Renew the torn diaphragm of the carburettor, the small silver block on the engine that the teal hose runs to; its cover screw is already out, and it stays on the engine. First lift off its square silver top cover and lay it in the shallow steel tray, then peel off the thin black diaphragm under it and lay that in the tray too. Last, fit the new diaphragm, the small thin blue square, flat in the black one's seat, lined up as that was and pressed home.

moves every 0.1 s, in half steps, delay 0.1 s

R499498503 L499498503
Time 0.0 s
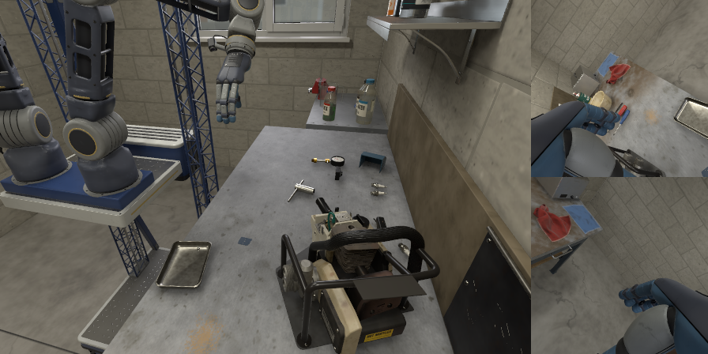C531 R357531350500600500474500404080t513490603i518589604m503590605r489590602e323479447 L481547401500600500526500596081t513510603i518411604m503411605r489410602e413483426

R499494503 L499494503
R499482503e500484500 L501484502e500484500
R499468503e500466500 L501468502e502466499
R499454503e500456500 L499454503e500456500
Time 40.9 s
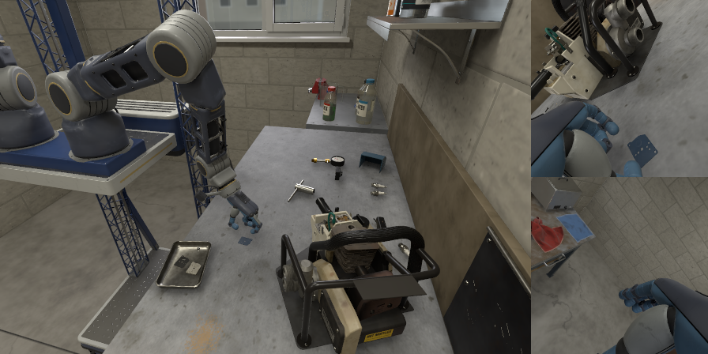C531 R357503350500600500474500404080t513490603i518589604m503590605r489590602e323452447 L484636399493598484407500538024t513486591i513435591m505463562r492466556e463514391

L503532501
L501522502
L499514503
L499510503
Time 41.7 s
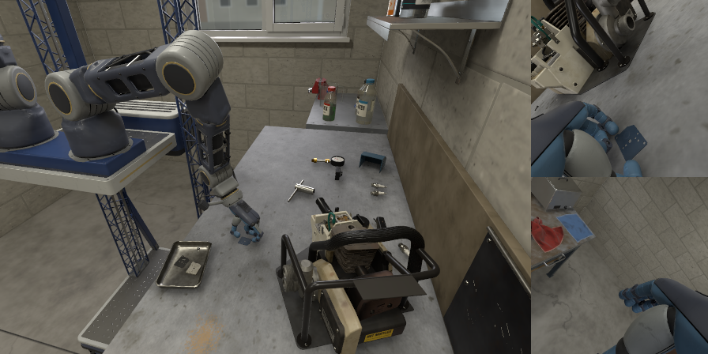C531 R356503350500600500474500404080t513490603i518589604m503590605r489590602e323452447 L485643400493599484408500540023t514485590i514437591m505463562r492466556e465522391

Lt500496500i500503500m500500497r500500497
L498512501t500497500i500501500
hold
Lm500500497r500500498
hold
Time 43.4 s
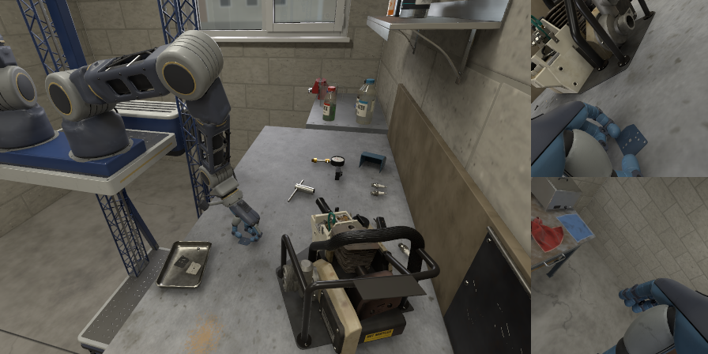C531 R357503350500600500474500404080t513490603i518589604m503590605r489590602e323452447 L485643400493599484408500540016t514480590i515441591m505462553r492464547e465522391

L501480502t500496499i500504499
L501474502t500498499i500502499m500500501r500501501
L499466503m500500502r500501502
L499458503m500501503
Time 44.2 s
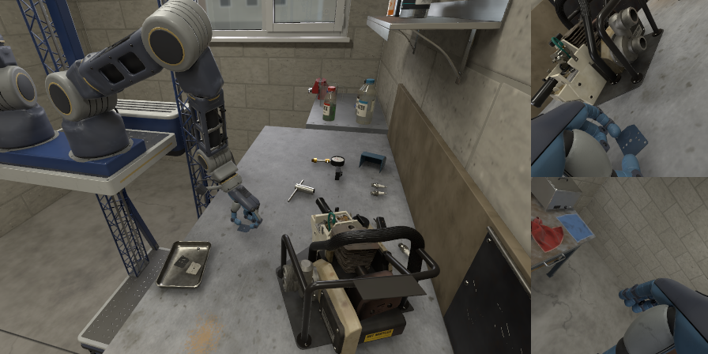C531 R357503350500600500474500404080t513490603i518589604m503590605r489590602e323452447 L485628399493599484408500539016t514480590i514441591m505463556r492465549e460507392

L521436494500484500500
L527440492500484500500
L534444489500486500500
L540448487500486500500
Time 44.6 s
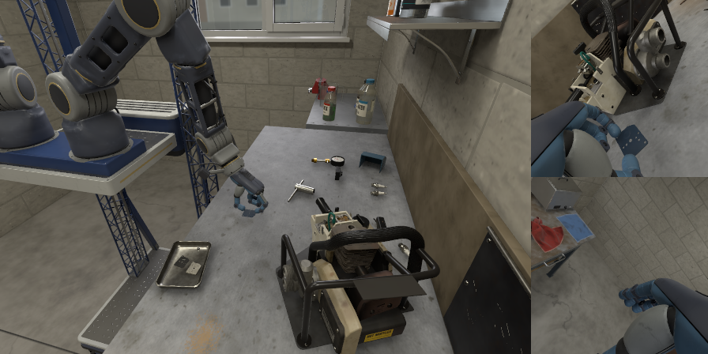C531 R357503350500600500474500404080t513490603i518589604m503590605r489590602e323452447 L490615398495599484404500529016t514480590i514441591m505463556r492465550e453493394

L546450485500484500500
L551452483500482500500m500500501r500500501
L559454482500482500500
L565458479499482498500
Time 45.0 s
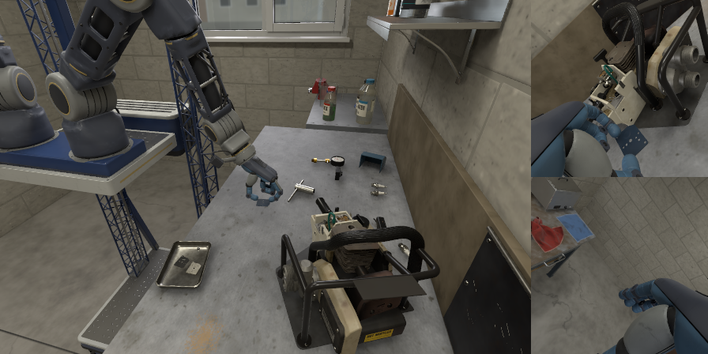C531 R357503350500600500474500404080t513490603i518589604m503590605r489590602e323452447 L501603393497599483401500516016t514480590i514441591m505463556r492465550e446483396

L566462477499482498500
L566468477500482500500
L569474478500482500500
L571480477499482498500
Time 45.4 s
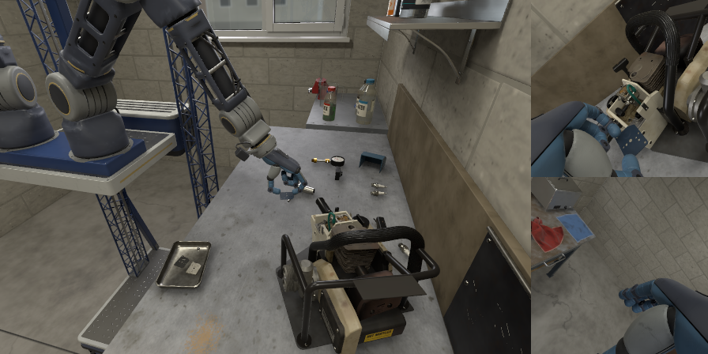C531 R357503350500600500474500404080t513490603i518589604m503590605r489590602e323452448 L514596389499599483400500504016t514480590i514441591m505463556r492465551e445482397

L572486475499482498500
L572490475500482500500
L568498476500486500500
L563502480499492498500
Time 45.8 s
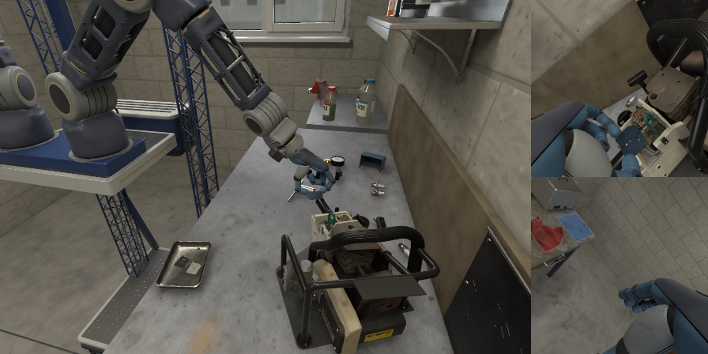C531 R357503350500600500474500404080t513490603i518589604m503590605r489590602e323452448 L530593383502599483400500490016t514480590i514441591m505463556r492465551e449487397

L552502484
L536502488
L518500495500500500500
L504498500
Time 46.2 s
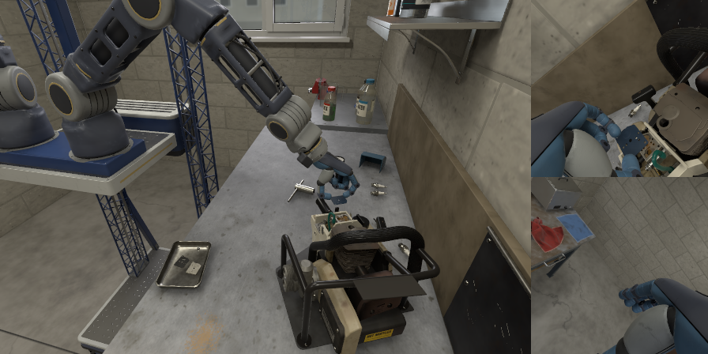C531 R357503350500600500474500404080t513490603i518589604m503590605r489590602e323452448 L541594379503598483401501487016t514480590i514441591m505463556r492465551e455493398

hold
hold
hold
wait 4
L501512504
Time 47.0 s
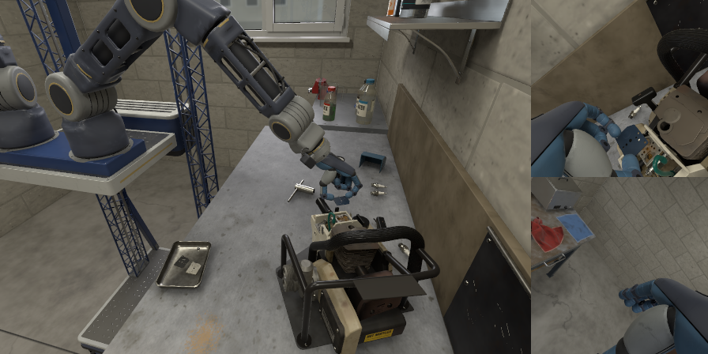C531 R357503350500600500474500404080t513490603i518589604m503590605r489590602e323452447 L542594379503598483401501487016t514480590i514441591m505463556r492465551e455494398

L506524504500498500500
L510530503
L510530503500498500500
L506532504
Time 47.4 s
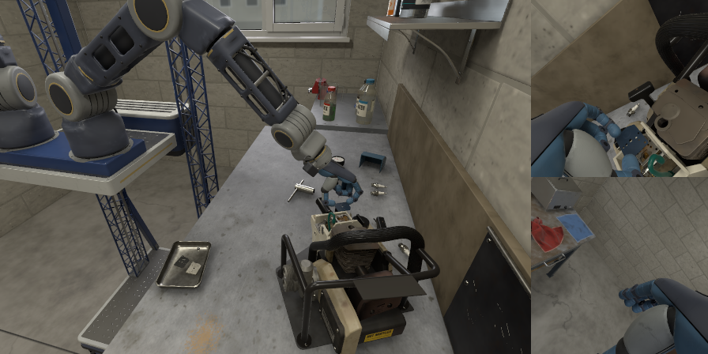C531 R357503350500600500474500404080t513490603i518589604m503590605r489590602e323452447 L543600379503599483401500485016t514480590i514441591m505463556r492465551e458499396

L503530503500498500500
L503522501
L501516502
hold
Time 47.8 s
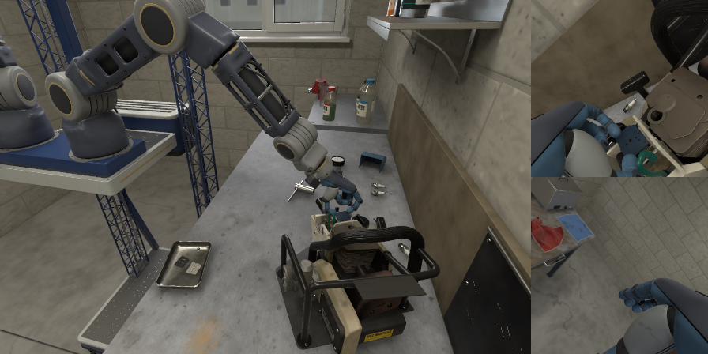C531 R357503350500600500474500404080t513490603i518589604m503590605r489590602e323452448 L544606379503599483401500485016t514480590i514441591m505463556r492465551e459503394

L499502503
hold
hold
L499500503499500498500
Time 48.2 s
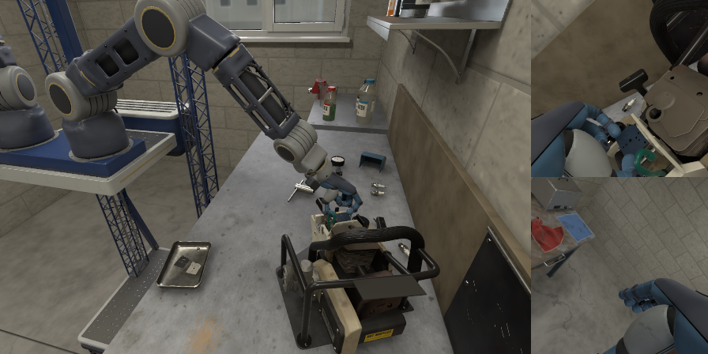C531 R357503350500600500474500404080t513490603i518589604m503590605r489590602e323452447 L544606379503599483401500485016t514480590i514441591m505463556r492465551e460503394

L499502503
L496504501
L497506503
L497506503
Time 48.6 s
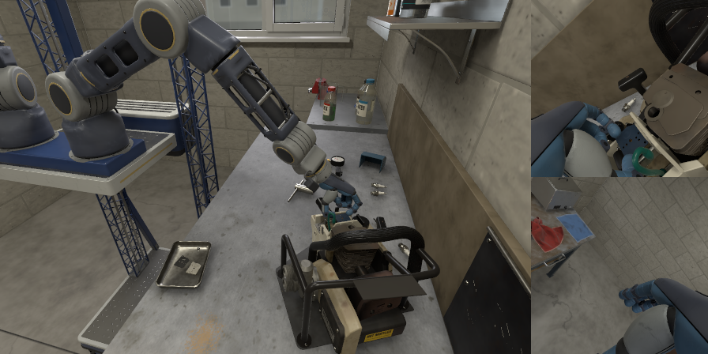C531 R357503350500600500474500404080t513490603i518589604m503590605r489590602e323452447 L544607379504599483401501485016t514480590i514441591m505463556r492465551e459504393

L497506503
L496506501t500497500i500503500
Li500504500r500500499
Lt500496500m500499499
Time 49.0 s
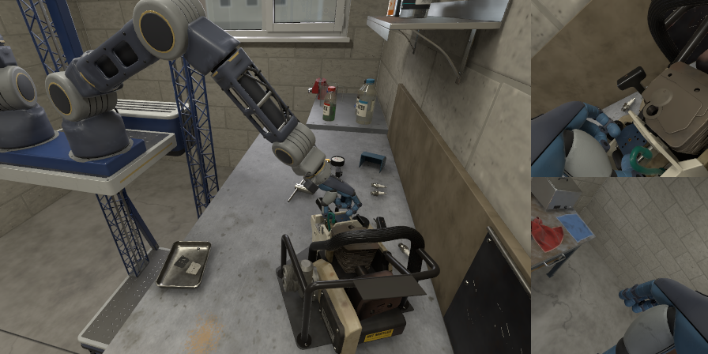C531 R357503350500600500474500404080t513490603i518589604m503590605r489590602e323452447 L544608379504598483401501485015t514480590i515440590m505463556r492465551e459504393

Lt500495499i500505499m500499498r500499498
Lm500500498
Lt500497499i500504499m500501501r500500501
Lt500502500i500499500m500501504r500501504
Lt500504501i500497501m500501506r500501505
L497504503498500501500t499505501i499496501m500500505r500501504
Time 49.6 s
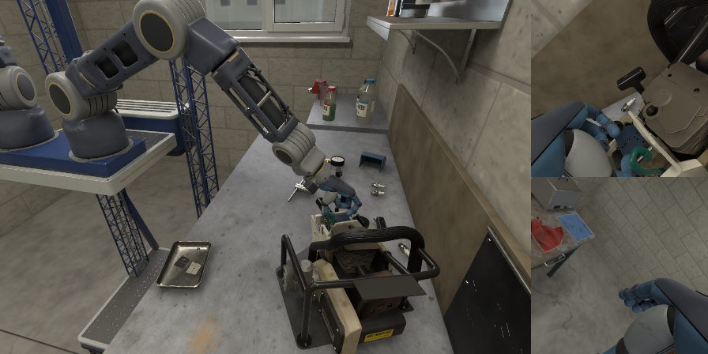C531 R357503350500600500474500404080t513490603i518589604m503590605r489590602e323452447 L544608379504598483401501485016t514480590i514440590m505464556r492465550e459505392

Li499496502m500500504r500501503
Lt500501500i499495502
hold
Li499495503
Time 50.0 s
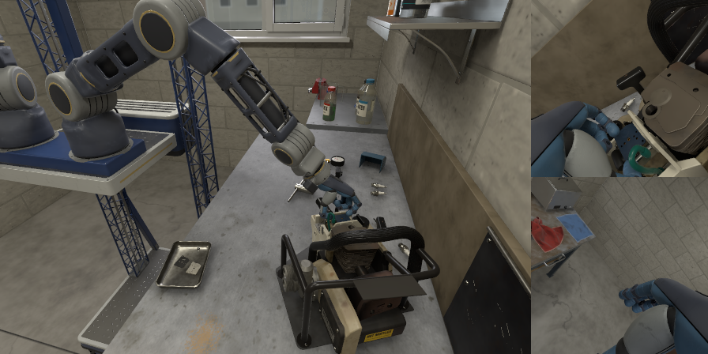C531 R357503350500600500474500404080t513490603i518589604m503590605r489590602e323452447 L544608379504598482401501485021t513484591i514439590m505464562r492466555e459504393

Li499495503
hold
Li499495503
L499502503
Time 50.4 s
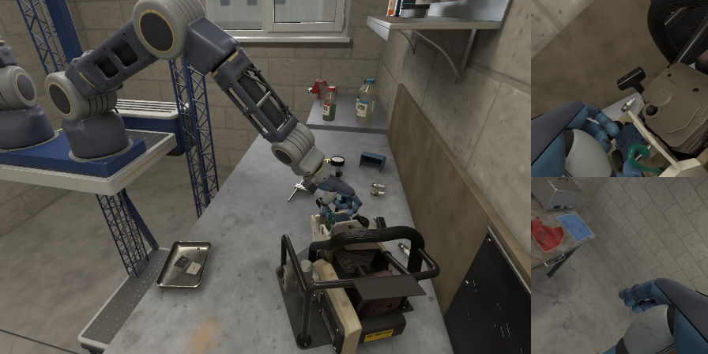C531 R357503350500600500474500404080t513490603i518589604m503590605r489590602e323452447 L544607379504598482401502485021t513484591i514438591m505464562r492466555e459504393

L499500503
L499496503501502502500i499496503
L499492503501506502500
L503492501501510502500t501495500i501505500
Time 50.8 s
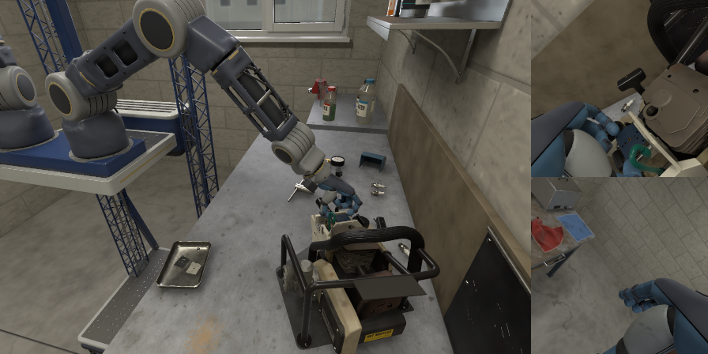C531 R357503350500600500474500404080t513490603i518589604m503590605r489590602e323452447 L543607379504598483401501486022t514484591i513435593m505464562r492466555e459504393

L506492498500518504500i501506498
L507492497499520503500i501506498
Lt500498500i501506499
L500498500500504500500
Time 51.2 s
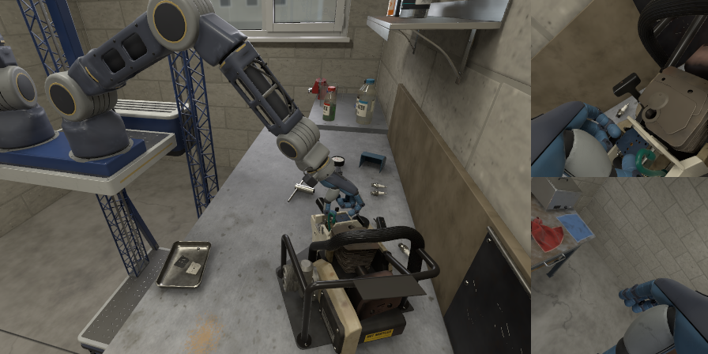C531 R357503350500600500474500404080t513490603i518589604m503590605r489590602e323452447 L545606378500599483400499498015t514480591i514440592m505464562r492466555e462503402

L499502503t500499500i500503500
L500504504t500498500
L499504503t500500499i500502499
L499504503t500499500i500500499
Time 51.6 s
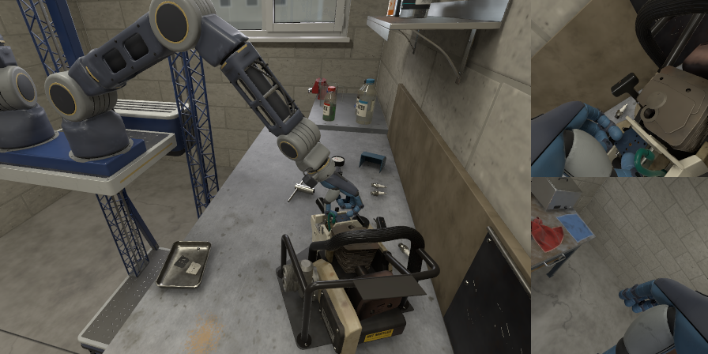C531 R357503350500600500474500404080t513490603i518589604m503590605r489590602e323452447 L545607379500599483400499498011t514478591i514444592m505464562r492466555e463503403

L499506503i500499500
L499504503i500499500
L496504501
Li500500501
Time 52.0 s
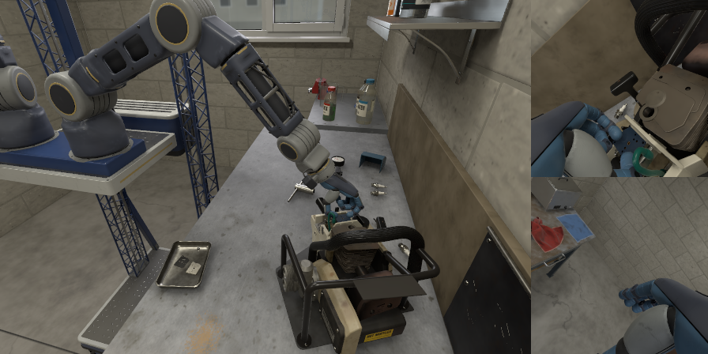C531 R357503350500600500474500404080t513490603i518589604m503590605r489590602e323452447 L545607379500599483400499498011t514477590i515444591m505464562r492466555e463504402

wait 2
L498502501
hold
L498500501i499499501
L498498501
L499496503t501501501
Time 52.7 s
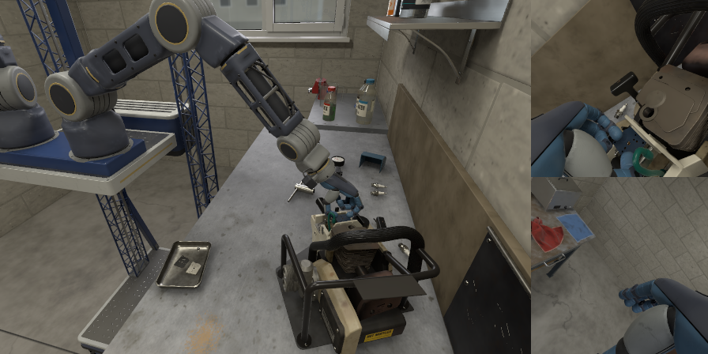C531 R357503350500600500474500404080t513490603i518589604m503590605r489590602e323452447 L545607378500599483400499498010t514477590i514444592m505464562r492466555e463504402

L499494503
L499488503
L499480503t500500499i500500499
L499468503
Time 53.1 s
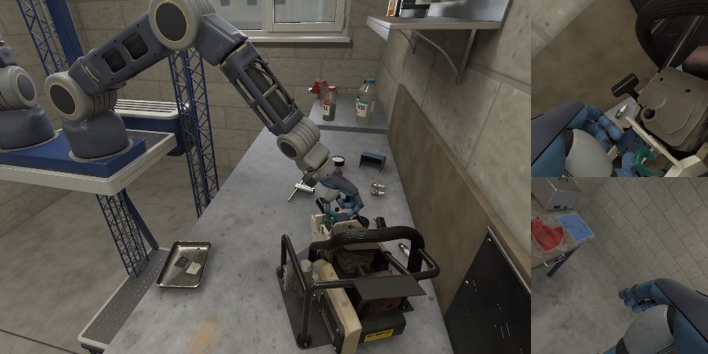C531 R357503350500600500474500404080t513490603i518589604m503590605r489590602e323452447 L544605378500599483400499498012t515478591i514443592m505464562r492466555e462502403

L497458503t499505499i500495499
L496452506t498506500i499494500
L493448505t499505500
L488448509
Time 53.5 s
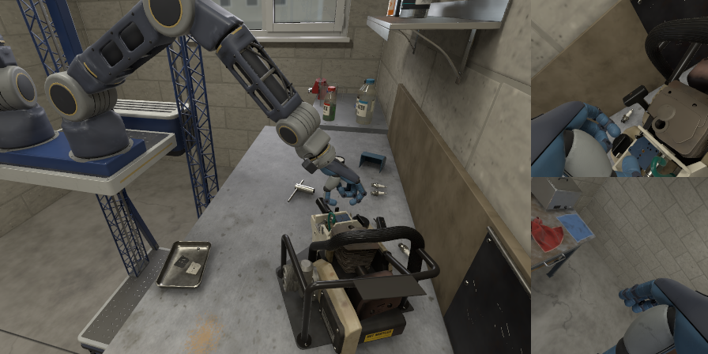C531 R357503350500600500474500404080t513490603i518589604m503590605r489590602e323452447 L544597379500599483400499498018t514482590i514439591m505464562r492466555e461497405

L485448510t500501500
L483446513
L482446513
L483454513
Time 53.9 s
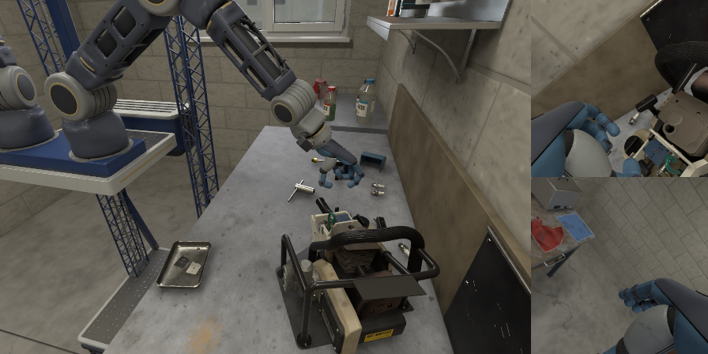C531 R357503350500600500474500404080t513490603i518589604m503590605r489590602e323452447 L541586381500599483400499498020t514484590i514438592m505464562r492466555e456489409

L486464509
L491478505
hold
hold
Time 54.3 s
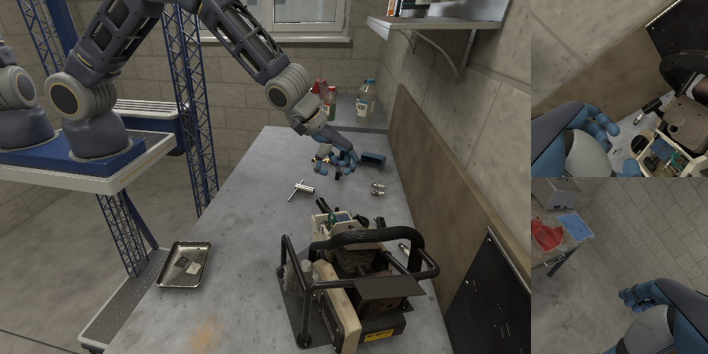C531 R357503350500600500474500404080t513490603i518589604m503590605r489590602e323452447 L538579382500599483400499498020t514484590i514438592m505464562r492466555e452483412

hold
hold
hold
hold
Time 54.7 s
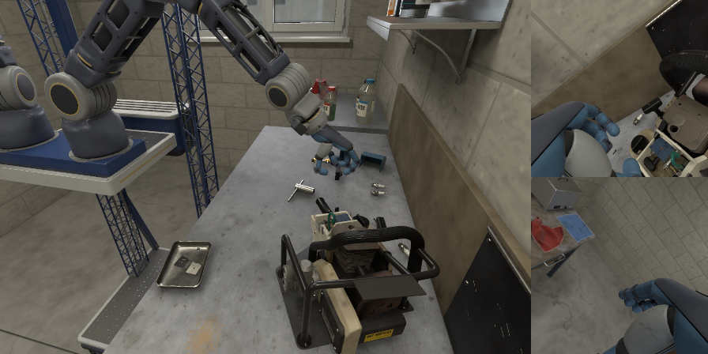C531 R357503350500600500474500404080t513490603i518589604m503590605r489590602e323452447 L538579382500599483400499498020t514484590i514438592m505464562r492466555e452483412

hold
hold
hold
hold
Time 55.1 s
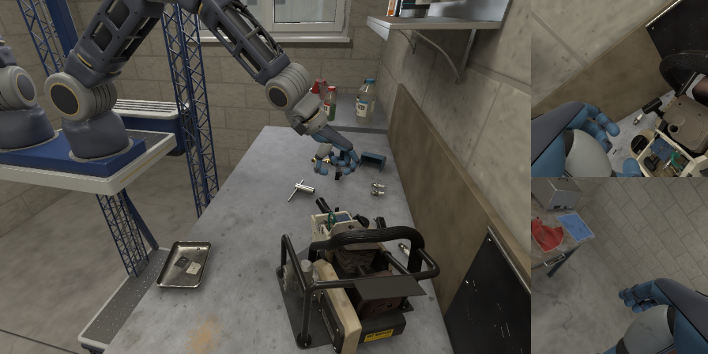C531 R357503350500600500474500404080t513490603i518589604m503590605r489590602e323452447 L538580382500599483400499498020t514484590i514438592m505464562r492466555e452483412

done
